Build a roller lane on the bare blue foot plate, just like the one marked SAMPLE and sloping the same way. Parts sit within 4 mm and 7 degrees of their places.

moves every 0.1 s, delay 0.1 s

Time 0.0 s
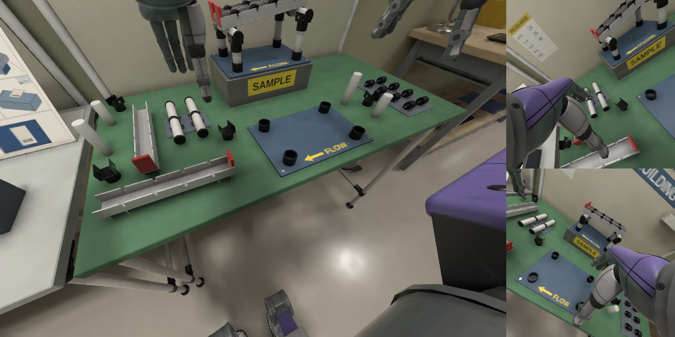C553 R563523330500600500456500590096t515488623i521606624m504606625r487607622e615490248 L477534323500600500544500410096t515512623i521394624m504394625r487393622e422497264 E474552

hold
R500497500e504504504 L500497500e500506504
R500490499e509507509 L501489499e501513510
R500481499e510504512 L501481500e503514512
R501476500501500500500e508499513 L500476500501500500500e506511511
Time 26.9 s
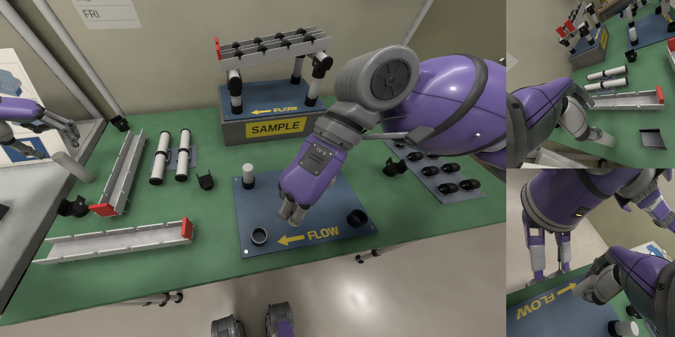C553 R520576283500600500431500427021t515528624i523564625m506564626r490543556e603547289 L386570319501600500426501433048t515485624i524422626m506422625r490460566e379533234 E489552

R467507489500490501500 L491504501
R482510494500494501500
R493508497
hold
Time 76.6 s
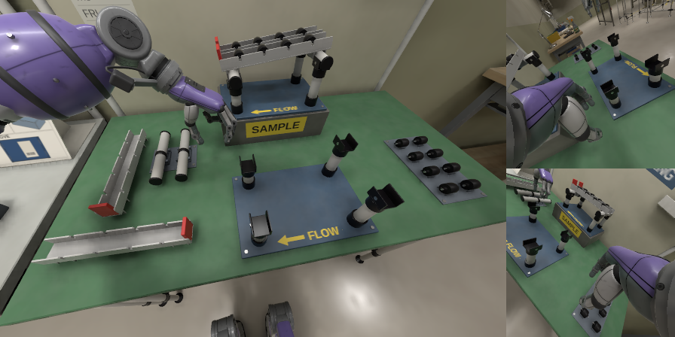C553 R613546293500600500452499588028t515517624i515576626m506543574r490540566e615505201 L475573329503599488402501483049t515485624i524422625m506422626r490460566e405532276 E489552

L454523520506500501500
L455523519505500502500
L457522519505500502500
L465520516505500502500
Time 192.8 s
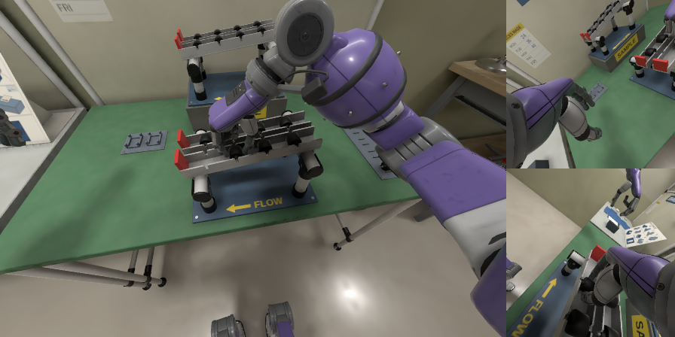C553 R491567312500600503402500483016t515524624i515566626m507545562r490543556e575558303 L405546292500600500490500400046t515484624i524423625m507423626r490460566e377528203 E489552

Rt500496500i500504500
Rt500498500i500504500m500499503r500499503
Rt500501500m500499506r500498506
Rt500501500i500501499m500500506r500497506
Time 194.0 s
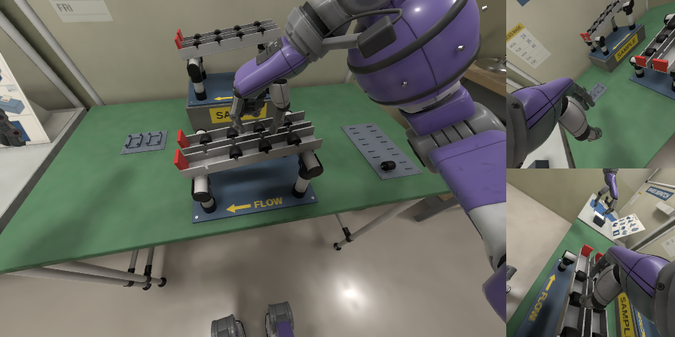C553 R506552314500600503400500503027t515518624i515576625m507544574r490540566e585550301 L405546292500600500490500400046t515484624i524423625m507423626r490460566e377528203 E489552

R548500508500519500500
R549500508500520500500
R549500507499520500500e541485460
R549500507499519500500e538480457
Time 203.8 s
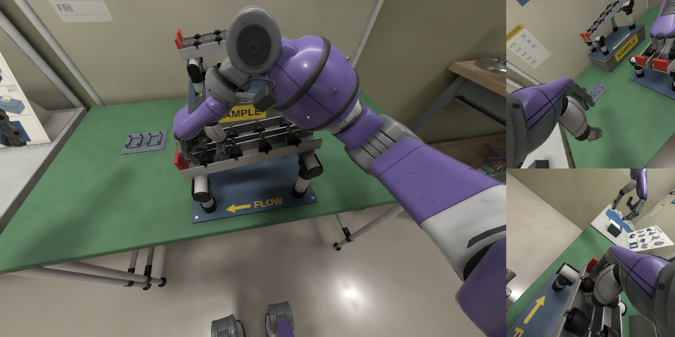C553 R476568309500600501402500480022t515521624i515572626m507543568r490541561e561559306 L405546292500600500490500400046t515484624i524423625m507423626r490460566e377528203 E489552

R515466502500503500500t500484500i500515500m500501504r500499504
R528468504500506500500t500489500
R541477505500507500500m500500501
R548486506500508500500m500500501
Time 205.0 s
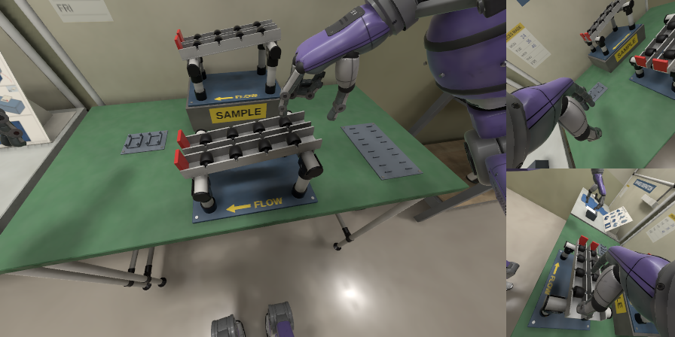C553 R528544315500600502401500513047t515504624i515589626m506544574r490540566e599547293 L405547292500600500490500400046t515484624i524423625m507423626r490460566e377528203 E489552

R551490506500510499500
R550489506500509499500
R550489507500509499500
R550490507499510500500
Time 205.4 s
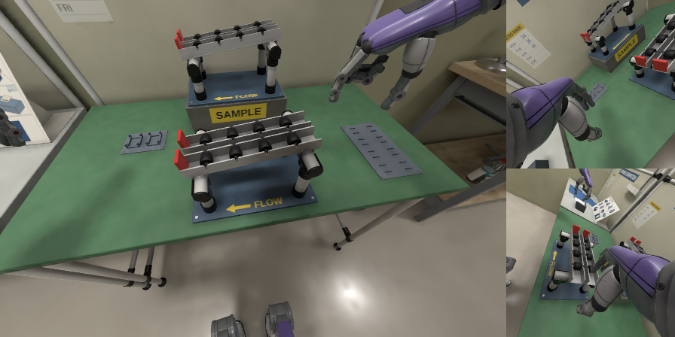C553 R550540318500600502404499527047t515504624i515589626m506544574r490540566e613541278 L405546292500600500490500400046t515484624i524423625m507423626r490460566e377528203 E489552

R549491506499509500500
R542492505500508499500
R530494504500506499500
R519497502500504499500
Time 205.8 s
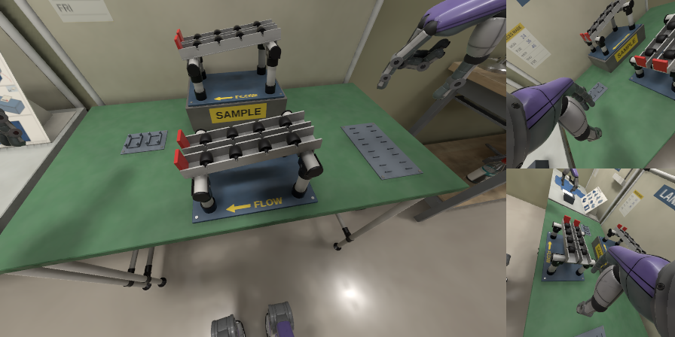C553 R569536321500600501408500539047t515504624i515589626m506544574r490540566e621534265 L405546292500600500490500400046t515484624i524423625m507423626r490460566e377528203 E489552

R509500501
hold
hold
R486501501501504500500t500502500
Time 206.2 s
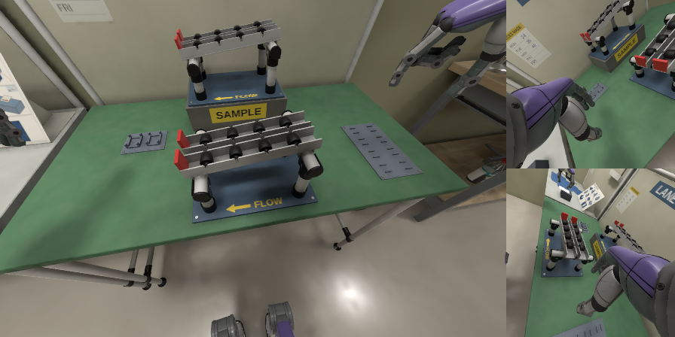C553 R573536321501600501409500541047t515504624i515589626m506544574r490540566e623531261 L405546292500600500490500400046t515484624i524423625m507423626r490460566e377528203 E489552

R472502502501508500500t500507500i500494500
R460506504501512499500t500512500i500489500
R453510505501514499500t500512500i500489500
R450511505502515499500t500510500i500489500
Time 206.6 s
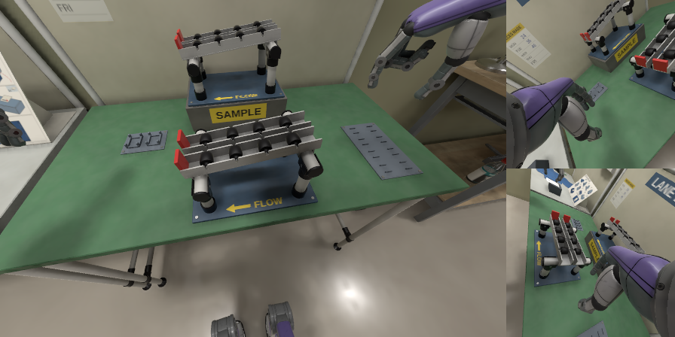C553 R560538322502600502415501553034t515513624i515581626m506544574r490540566e620535267 L405546292500600500490500400046t515484624i524423625m507423626r490460566e377528204 E489552

R450511504502515500500t500509500i500488500
R450512504501515500500t500508500i500487500
R451512504501514499500t500509500
R450511505502514499500t500509500i500493500
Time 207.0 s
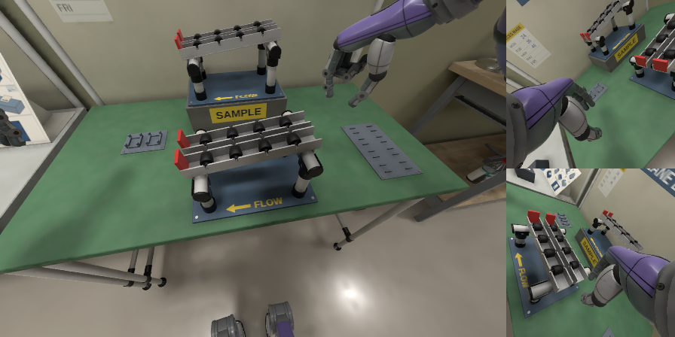C553 R539543324504600503429501571016t515524624i515566626m506544574r490540566e610540283 L405546292500600500490500400046t515484624i524423625m507423626r490460566e377528204 E489552

R450511505502515499500t500502500i501494499e461498536
R450511504501515499500t500500499i500498500e463487531
R450512504501515499500t500500499i500499500e463478528
R450512504501515499500t501506499i501495499m500500499r500500499e460474526
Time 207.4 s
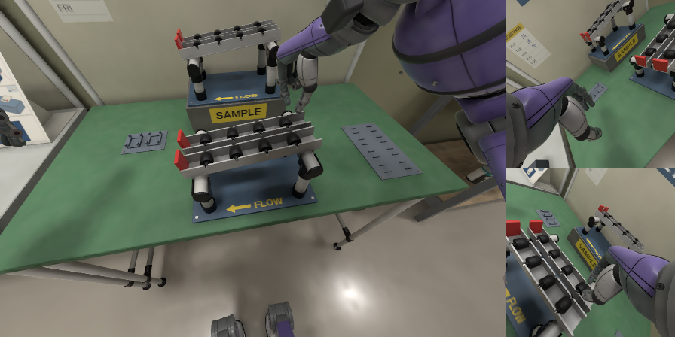C553 R517548326508600504446501584008t515529624i515561626m506544574r490540566e593539298 L405547292500600500490500400046t515484624i524423625m507423626r490460566e377528204 E489552

R451512504501514499500t500500501i500501500m499500500r500500501e459471522
R451511505501514500500t500499501i500500499r500500501e455469518
R451512505501515500500t499500501i499503501m500500501e451470515
R454514504501514499500t500502500e450476511
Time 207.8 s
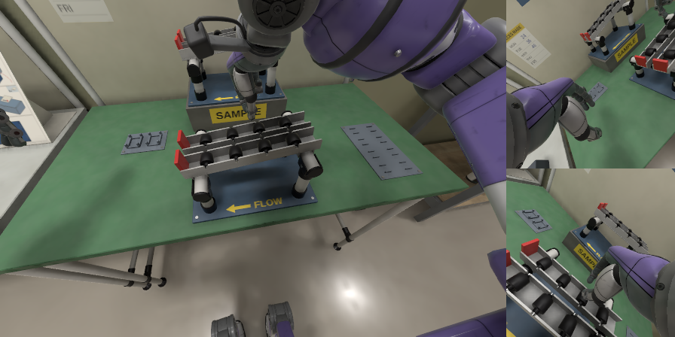C553 R496553328510599503466501594006t515530624i516559625m506544574r490540566e574527309 L405547292500600500490500400046t515484624i524423625m507423626r490460566e377528204 E489552

R458515504500513499500e453479507
R471515503500509500500e467488503 Le500499500
R485514501500504500500i500500499
R495508500
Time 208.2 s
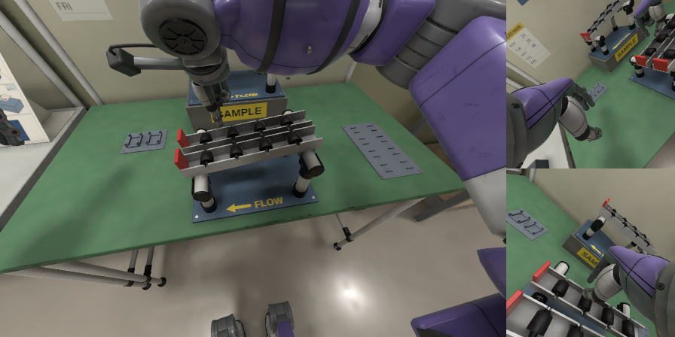C553 R481559330513599502482500598005t515532624i515561626m506544575r490540566e556518312 L405546292500600500490500400046t515484624i524423625m507423626r490460566e378528204 E489552

R500504500
hold
hold
R500505500
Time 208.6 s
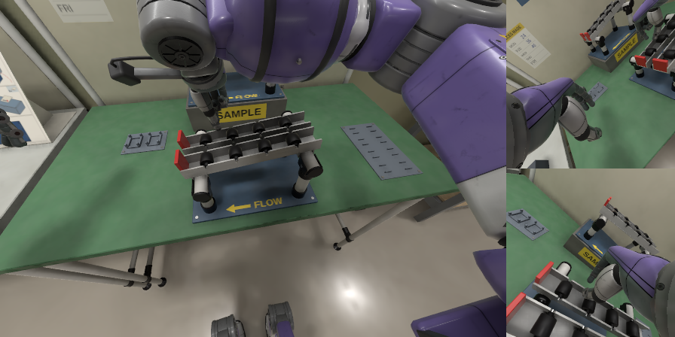C553 R480561330512599502482501598005t515532624i516561625m506544575r490540566e554519312 L405547292500600500490500400046t515484624i524423625m507423626r490460566e377528203 E489552

R500510500
R500513500500501500500
R500514500
R500511500
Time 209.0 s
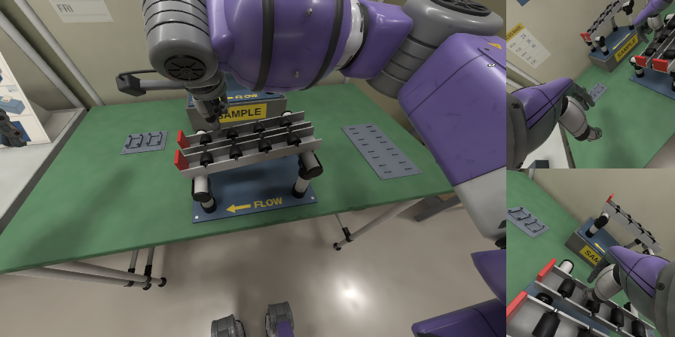C553 R480565330512599502483501599005t515532624i516561625m506544575r490540566e554521312 L405547292500600500490500400046t515484624i524423625m507423626r490460566e377528203 E489552

R500507500
R500504501
R500502502
R499500504
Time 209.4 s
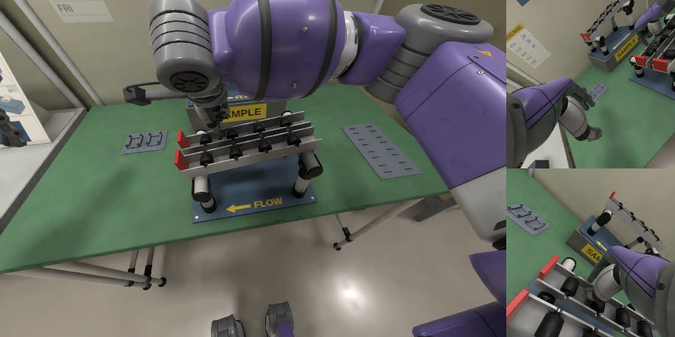C553 R480568330512599502483501599005t515532624i516561625m506544575r490540566e554523312 L404547292500600500490500400046t515484624i524423625m507423626r490460566e377528203 E489552

R499500504
R499500503
hold
hold
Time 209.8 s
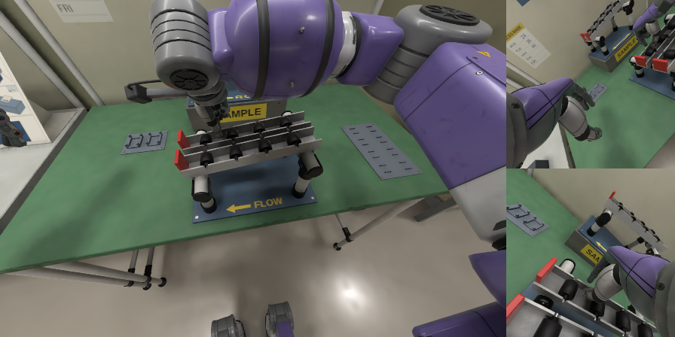C553 R480568331512599502483501599005t515532624i516561625m506544575r490540566e554524312 L405547292500600500490500400046t515484624i524423625m507423626r490460566e377528203 E489552

R500499500
R500496499
R501493498
R500489499
R500487501
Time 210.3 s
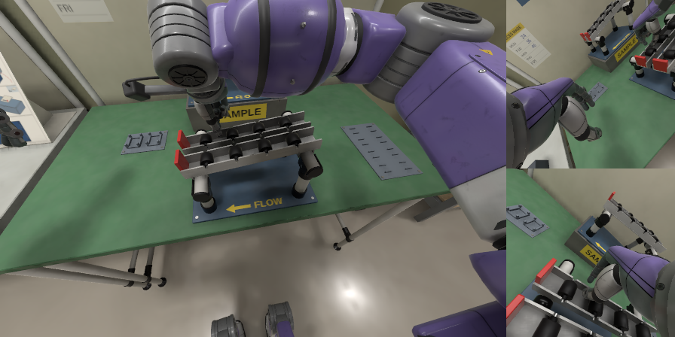C553 R480566331512599502483501599005t515532624i516561625m506544575r490540566e554523312 L405547292500600500490500400046t515484624i524423625m507423626r490460566e377528203 E489552

R500489501
R500493501
R500496501
hold
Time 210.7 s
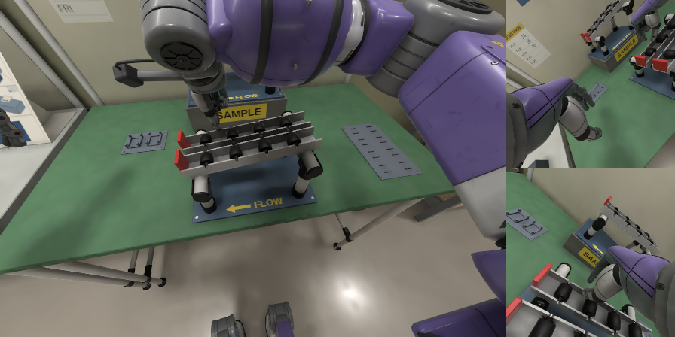C553 R480562331512599502483501599005t515532624i516561625m506544575r490540566e554521312 L405547292500600500490500400046t515484624i524423625m507423626r490460566e377528203 E489552

hold
hold
R500504498
R500508496e500500500
R501512496
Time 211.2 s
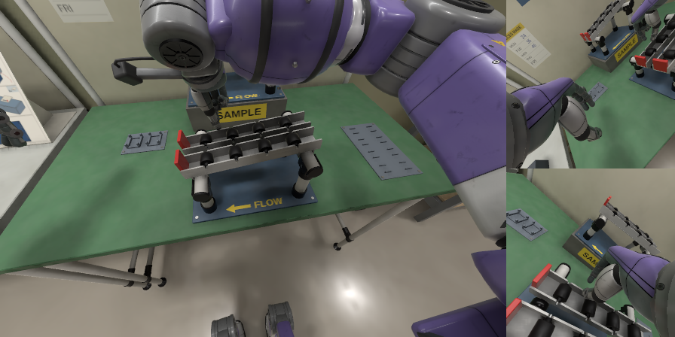C553 R480562331512599502483501599005t515532624i516561625m506544575r490540566e554521312 L405547292500600500490500400046t515484624i524423625m507423626r490460566e377528203 E489552

R501513497
R500511498
R500507499
R500503501
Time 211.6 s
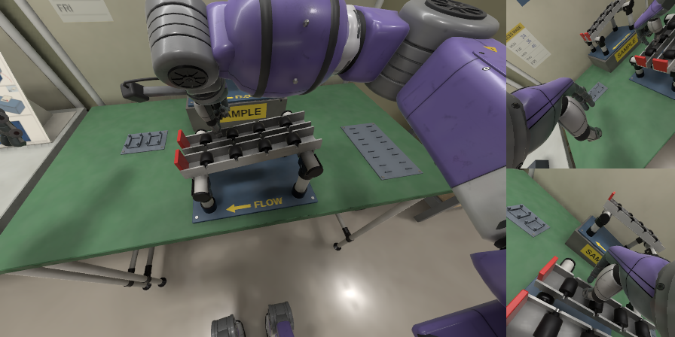C553 R480567330512599502483501599005t515532624i516561625m506544575r490540566e554522312 L405546292500600500490500400046t515484624i524423625m507423626r490460566e377528203 E489552

R500501502
R500500503
R499500504
R499500504
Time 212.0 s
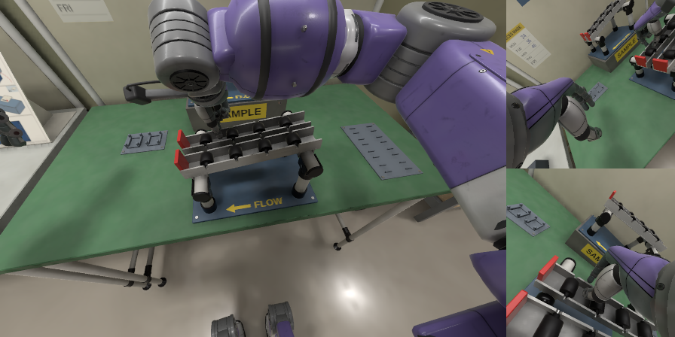C553 R480567331512599502483501599005t515532624i516561625m506544575r490540566e554523312 L405546292500600500490500400046t515484624i524423625m507423626r490460566e377528203 E489552

R499500503
hold
R500500501
R500500501
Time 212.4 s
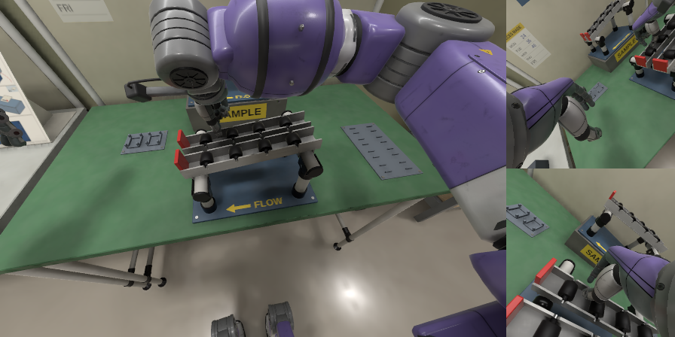C553 R480567332512599502483501599005t515532624i516561625m506544575r490540566e554523312 L405546292500600500490500400046t515484624i524423625m507423626r490460566e377528203 E489552

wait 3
R500500501
hold
R500500501
Rt500501500
R500499498
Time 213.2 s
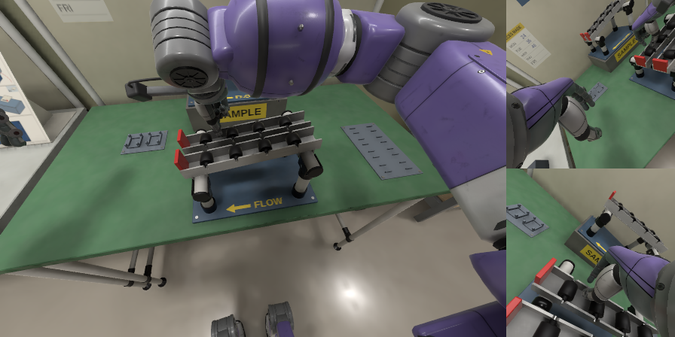C553 R480567332512599502483501599006t515532624i516561625m506544575r490540566e554523312 L405546292500600500490500400046t515484624i524423625m507423626r490460566e377528203 E489552

R501497496
R501491497
R501484499
R505480500
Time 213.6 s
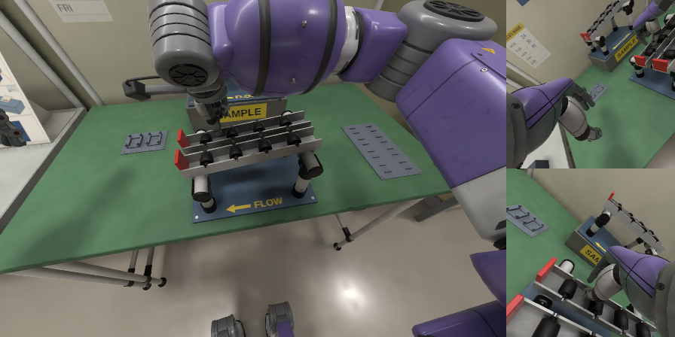C553 R480566331512599502483500599005t515533624i516561625m506544575r490540566e554522312 L405546292500600500490500400046t515484624i524423625m507423626r490460566e377528203 E489552

R512480502
R521487503
R528493504e528497496
R531498504e532497494
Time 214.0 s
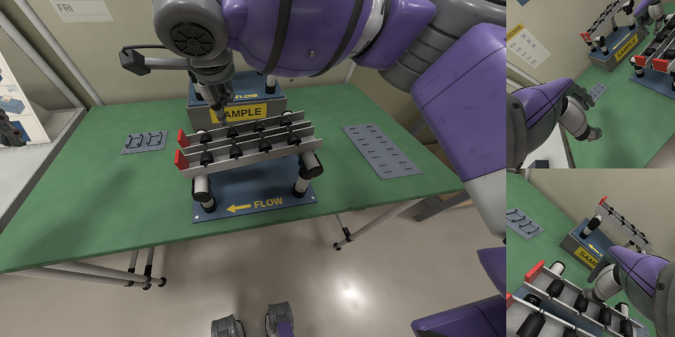C553 R485558332512599502483500599005t515533624i516561625m506544575r490540566e559519312 L405547292500600500490500400046t515484624i524423625m507423626r490460566e377528203 E489552

R532498504
R531498504
R531499505
R531497505
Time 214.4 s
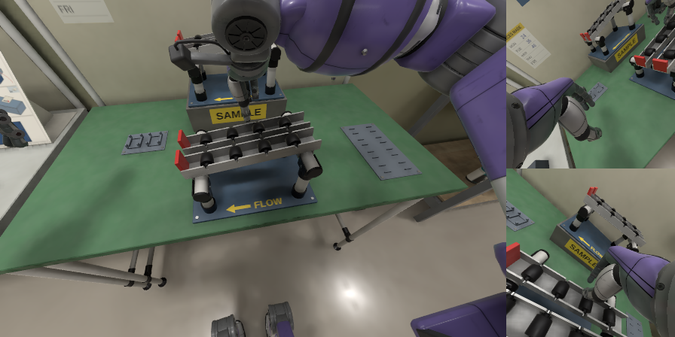C553 R498558334512599502483500599005t515533624i516561625m506544575r490540566e572519309 L404547292500600500490500400046t515484624i524423625m507423626r490460566e377528203 E489552

R529499504
R521508503
R512517502
R504518501
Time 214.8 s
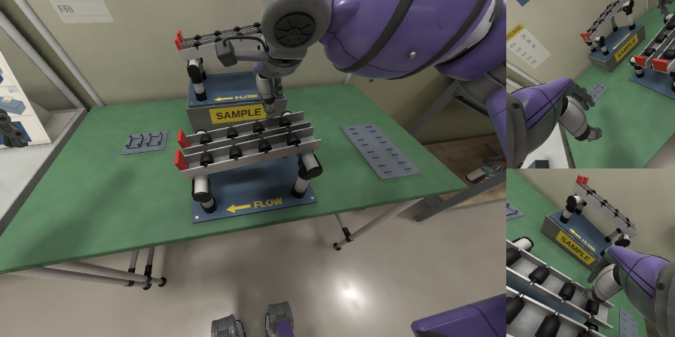C553 R510558336512599502483500599005t515533624i516561625m506544575r490540566e583521305 L404547292500600500490500400046t515484624i524423625m507423626r490460566e377528203 E489552

R501513500
R500506500
R499501502
R499500504
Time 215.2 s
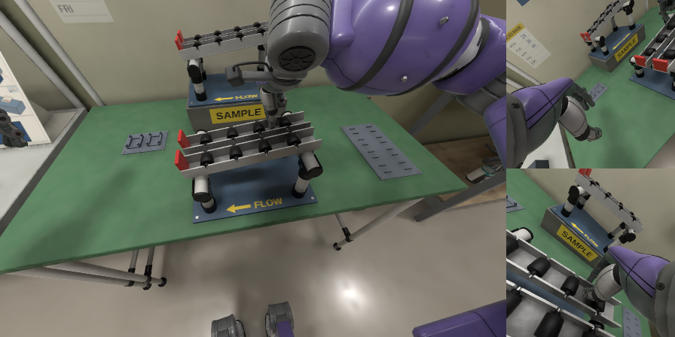C553 R511564336512599502483501599005t515533624i516561625m506544575r490540566e585525304 L404547292500600500490500400046t515484624i524423625m507423626r490460566e377528203 E489552

R499500504
R499500504
R499500503
R500500502
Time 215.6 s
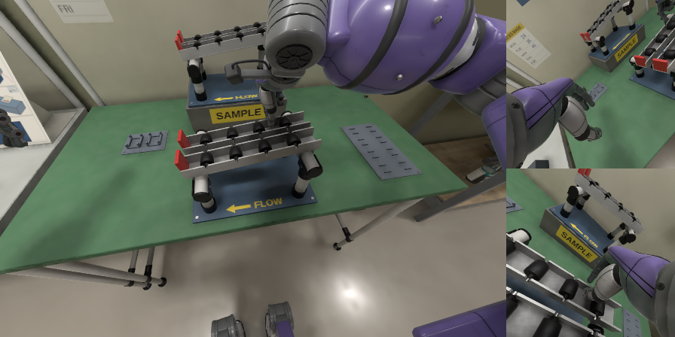C553 R511564337512599502483501599005t515533624i516561625m506544575r490540566e584525304 L404547292500600500490500400046t515484624i524423625m507423626r490460566e377528203 E489552

R500500502
Re499496500
hold
hold
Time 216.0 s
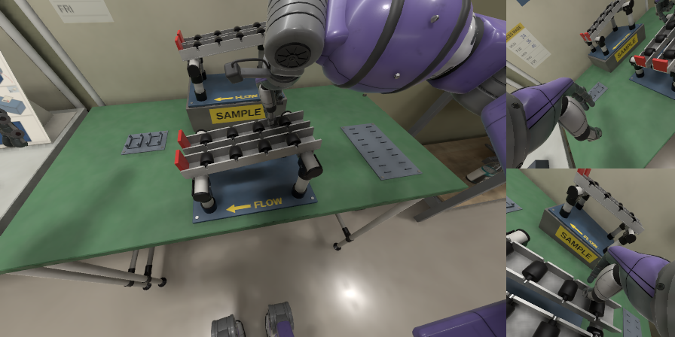C553 R511564338512599501483501599005t515533624i516561625m506544575r490540566e584524304 L405547292500600500490500400046t515484624i524423625m507423626r490460566e377528203 E489552

hold
hold
hold
hold
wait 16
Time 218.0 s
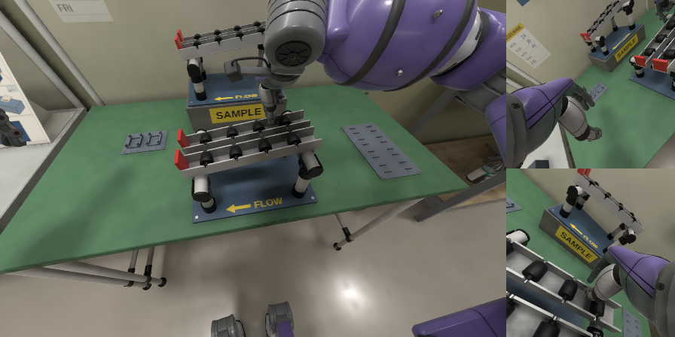C553 R511564338512599502483501599005t515533624i516561625m506544575r490540566e584523304 L405546292500600500490500400046t515484624i524423625m507423626r490460566e377528203 E489552

hold
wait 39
R500499499t500497500i500504500
R500496498t500491500i500509500
R501486498t500486500i500514500
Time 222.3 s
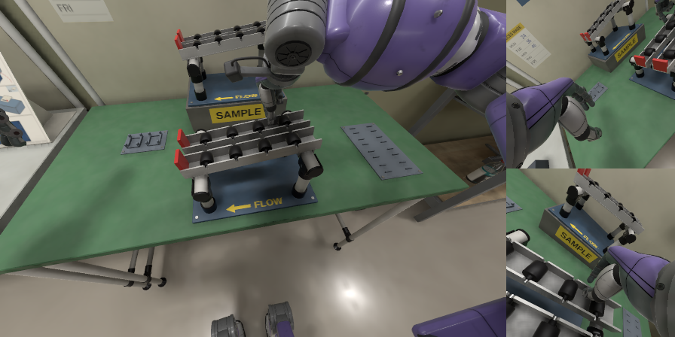C553 R511563338512599502483501599006t515532624i516561625m506544575r490540566e584523304 L405546292500600500490500400046t515484624i524423625m507423626r490460566e377528203 E489552

R503475499t500483500i499517501
R512468498t500483500i499517501
R524468496t500485500i500514500
R537476495
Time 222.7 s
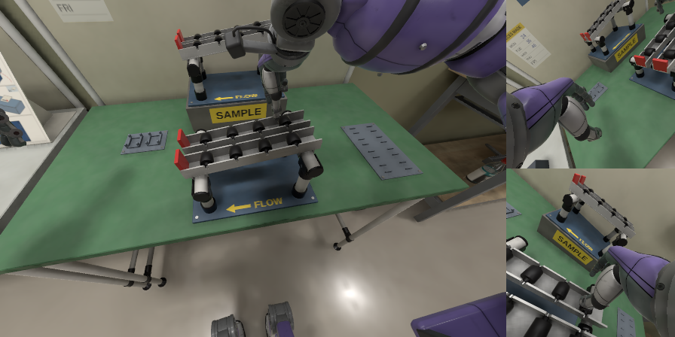C553 R513554337512599502483500599034t515513625i515581626m506544575r490540566e586519303 L405547292500600500490500400046t515484624i524423625m507423626r490460566e377528203 E489552

R545483494e537497474
R547488493e538499470
R547488493
R547489493
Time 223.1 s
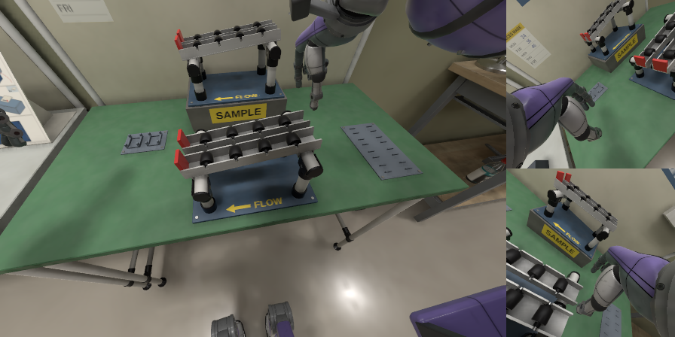C553 R531546335512599502483500599048t515504625i515589625m506544575r490540566e601518292 L404547292500600500490500400046t515484624i524423625m507423626r490460566e377528203 E489552

R548488493
R548488493
R547488493
R546488493
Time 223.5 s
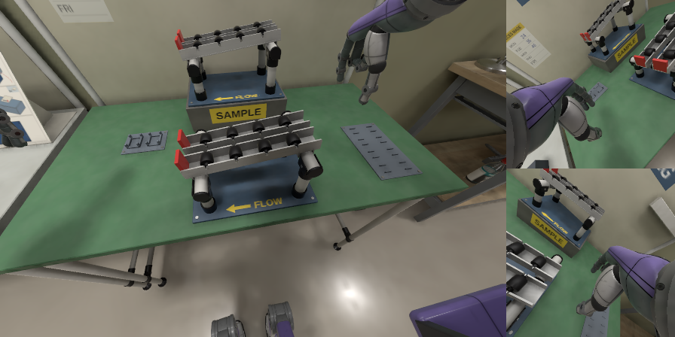C553 R551541332512599502483500598048t515504625i515589625m506544575r490540566e614520278 L404547292500600500490500400046t515484624i524423625m507423626r490460566e377528203 E489552

R543489493
R532493495
R520496498
R509498500
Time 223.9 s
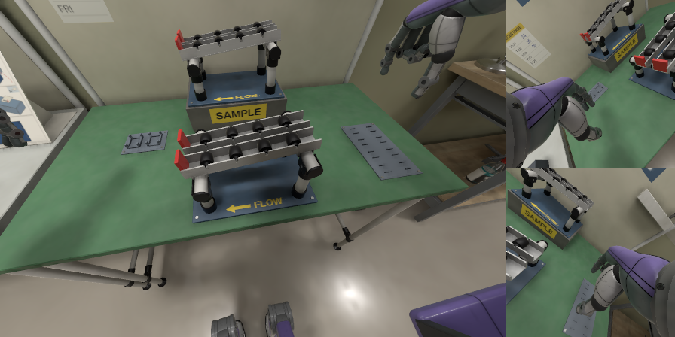C553 R569536329512599502483500598048t515504625i515589625m506544575r490540566e621523264 L404547292500600500490500400046t515484624i524423625m507423626r490460566e377528203 E489552

R502500500
hold
hold
R500500500
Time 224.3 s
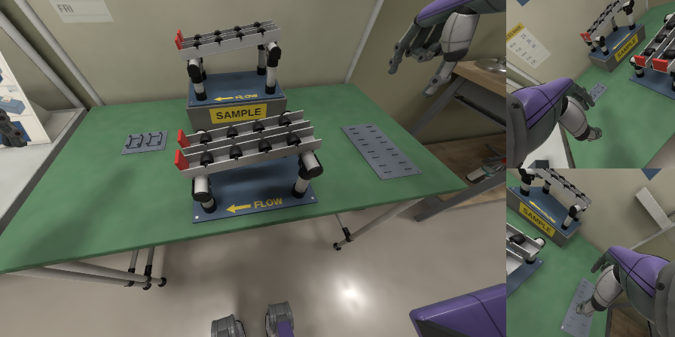C553 R571536328512599502483501599048t515504625i515589625m506544575r490540566e622523263 L404547292500600500490500400046t515484624i524423625m507423626r490460566e377528203 E489552

hold
hold
hold
hold
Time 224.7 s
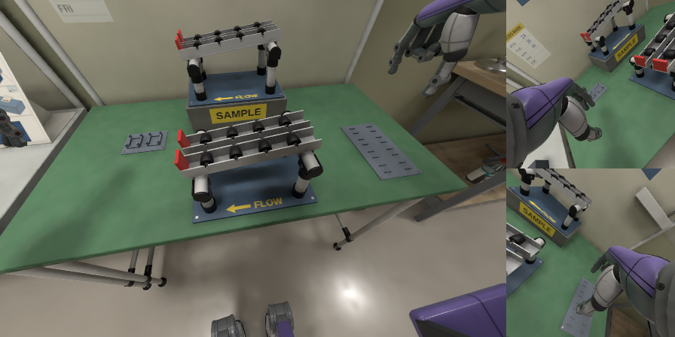C553 R571536328512599502483501599048t515504625i515589625m506544575r490540566e622523263 L404547292500600500490500400046t515484624i524423625m507423626r490460566e377528203 E489552

hold
hold
hold
hold
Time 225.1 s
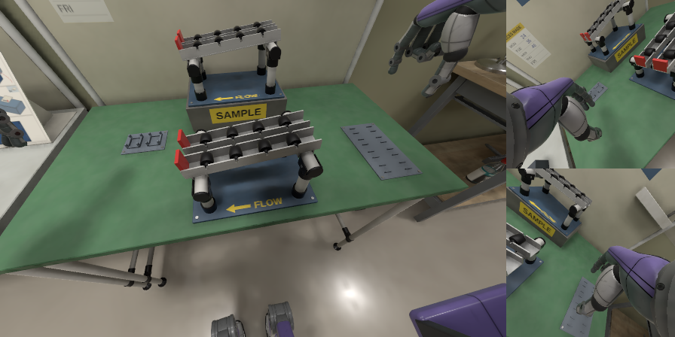C553 R571536328512599502483501599048t515504625i515589625m506544575r490540566e622523263 L404547292500600500490500400046t515484624i524423625m507423626r490460566e377528203 E489552

done
